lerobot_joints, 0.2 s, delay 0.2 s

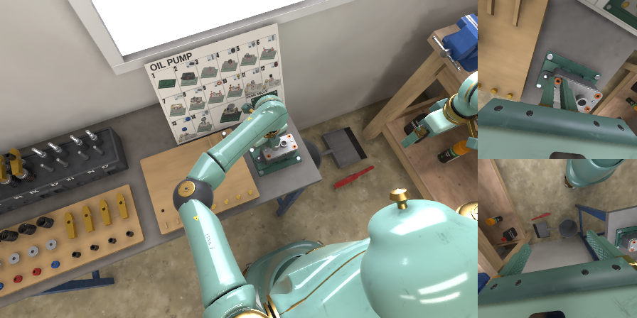R joints 59 93 -39 135 141 -120 84, 310 -381 236, 0 0 -100, 0 100 0, 110. L joints 81 7 -84 76 109 -110 -67, 503 -4 87, 0 0 -100, 16 -99 0, 12. Torso joints 327. Base. Camera 189 211 953, 33 -13 -94, -38 -93 0
{"right_j1.pos": 58.6, "right_j2.pos": 93.2, "right_j3.pos": -39.2, "right_j4.pos": 134.6, "right_j5.pos": 140.9, "right_j6.pos": -120.0, "right_j7.pos": 83.9, "right_grip.pos": 100, "left_j1.pos": 81.2, "left_j2.pos": 7.2, "left_j3.pos": -83.5, "left_j4.pos": 76.1, "left_j5.pos": 108.7, "left_j6.pos": -109.8, "left_j7.pos": -67.2, "left_grip.pos": 11, "t1.pos": 326.7, "forward.pos": 0.0, "left.pos": 0.0, "turn_left.pos": 0.0}

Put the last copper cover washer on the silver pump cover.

{"right_j1.pos": 58.6, "right_j2.pos": 93.1, "right_j3.pos": -39.1, "right_j4.pos": 134.6, "right_j5.pos": 140.9, "right_j6.pos": -120.1, "right_j7.pos": 83.9, "right_grip.pos": 100, "left_j1.pos": 81.0, "left_j2.pos": 7.2, "left_j3.pos": -83.5, "left_j4.pos": 75.8, "left_j5.pos": 108.5, "left_j6.pos": -109.6, "left_j7.pos": -67.5, "left_grip.pos": 24, "t1.pos": 326.6, "forward.pos": 0.1, "left.pos": 0.1, "turn_left.pos": 0.0}
